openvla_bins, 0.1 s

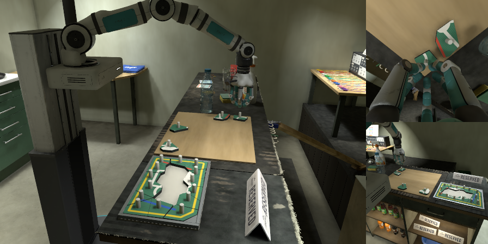R 276 -89 1325, 0 93 37, 32 -35 88, 24, tips 0 -20 146, 19 -6 147, 12 16 146, -12 16 146, -18 -6 146. Base. Camera 505, 0 -93 -38

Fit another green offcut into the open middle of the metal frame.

128 128 127 128 128 128 38 128 128 128 128 128 128 128 128 128 128 128 128 128 128 128 128 128 128
